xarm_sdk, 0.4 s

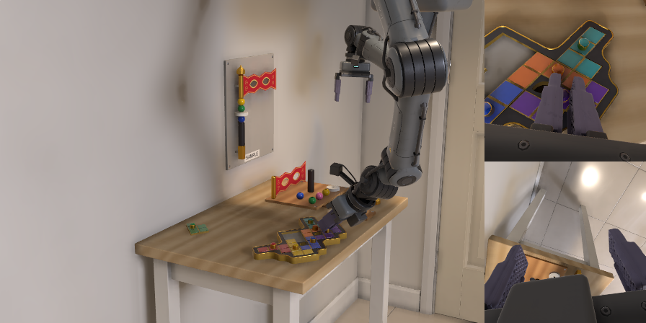R 364 -478 1006, 2 8 -100, -85 -53 -6, 94. L 154 185 796, 71 -24 -67, -32 -95 0, 12. Base. Camera -472 1593 1333, 51 -83 -24, -85 -52 -1
right.set_servo_cartesian([364.1, -477.8, 1006.5, -176.7, 3.4, -57.7])
right.set_gripper_position(850)
left.set_servo_cartesian([154.1, 184.6, 795.6, 179.8, -48.2, -18.5])
left.set_gripper_position(110)
base.move(0.0, 0.0, 0.0)

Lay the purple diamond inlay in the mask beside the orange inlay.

right.set_servo_cartesian([364.4, -477.9, 1006.6, -176.7, 3.4, -57.7])
left.set_servo_cartesian([154.1, 184.6, 794.5, 179.9, -48.1, -18.5])
left.set_gripper_position(219)
base.move(-0.1, 0.1, 0.0)
